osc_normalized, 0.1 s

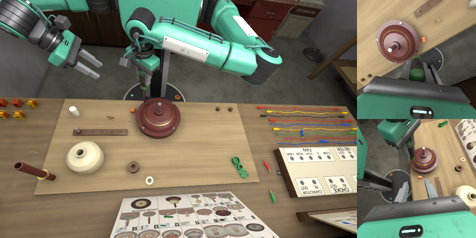R 413 -216 260, 0 67 -74, 100 1 1, 44. L 400 -60 210, 1 0 -100, -65 -76 0, 29. Base. Camera 848 -26 694, -49 16 -86, 6 99 15

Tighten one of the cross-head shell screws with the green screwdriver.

[0.000, 0.000, 0.000, 0.000, 0.000, 0.000, 0.19, -0.001, -0.001, 0.012, 0.001, -0.002, 0.017, 1.00, 0.000, 0.000, 0.000]
